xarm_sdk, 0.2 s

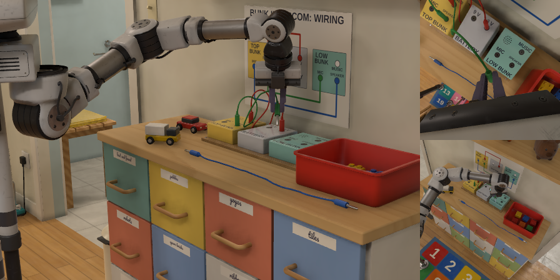R 820 78 157, 8 31 -95, 97 -26 0, 13. Camera 355 -1615 548, 16 95 -26, 98 -17 -2
arm.set_servo_cartesian([820.4, 78.3, 157.0, -179.7, -18.7, 75.0])
arm.set_gripper_position(97)

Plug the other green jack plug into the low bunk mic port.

arm.set_servo_cartesian([826.1, 86.3, 158.9, -180.2, -31.5, 60.6])
arm.set_gripper_position(1)
